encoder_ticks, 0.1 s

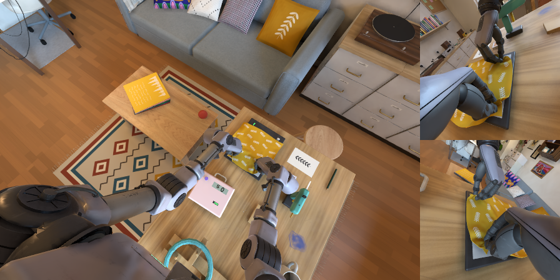R joints 18 -11 56 26 -55 -64, 507 -73 787, -1 4 -100, 58 81 3, 0, tips 16 45 121, 21 53 124, 5 55 124, -11 52 122, -29 53 110. L joints 18 -10 58 28 -56 -66, 504 79 790, -1 -5 -100, -56 83 -4, 0, tips 14 -35 125, 21 -49 125, 5 -47 126, -11 -47 122, -28 -48 109. Torso joints 612. Base. Camera 207 31 1699, 30 20 -93, 56 -83 0
2256,1928,2689,2347,1428,1321,0,16,45,121,21,53,124,5,55,124,-11,52,122,-29,53,110,2250,1939,2706,2369,1408,1299,0,14,-35,125,21,-49,125,5,-47,126,-11,-47,122,-28,-48,109,612,0,0,2048

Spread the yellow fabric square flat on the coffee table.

2255,1929,2688,2346,1428,1321,0,16,49,119,21,50,123,5,55,124,-11,52,122,-30,54,110,2249,1940,2703,2373,1410,1297,0,16,-52,119,20,-40,121,5,-42,123,-10,-48,122,-28,-48,109,611,0,0,2048
